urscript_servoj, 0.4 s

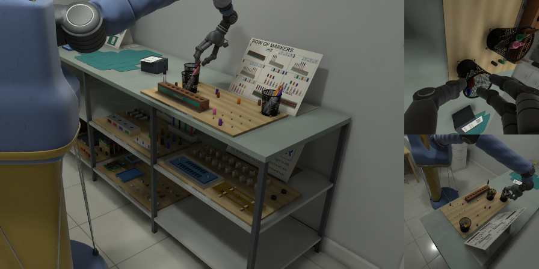R joints -45 124 11 73 -48 63 -17, 731 -706 935, -1 50 -86, -57 71 42, 32, tips 0 -22 177, 15 45 178, -15 21 178. Torso joints 610. Base. Camera -1257 -493 1462, 90 -11 -43, -10 -99 4
servoj([-0.7880, 2.1667, 0.1933, 1.2749, -0.8411, 1.0924, -0.3029])
rq_move(202)
set_thumb([0.000, -0.022, 0.177])
set_index([0.015, 0.045, 0.178])
set_middle([-0.015, 0.021, 0.178])
set_torso([0.610])
set_base([0.000, 0.000, 0.0000])

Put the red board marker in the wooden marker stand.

servoj([-0.7869, 2.1659, 0.1933, 1.2748, -0.8411, 1.0927, -0.3031])
rq_move(209)
set_thumb([0.000, -0.019, 0.178])
set_index([0.015, 0.044, 0.178])
set_middle([-0.015, 0.018, 0.179])
set_base([0.000, 0.000, 0.0003])
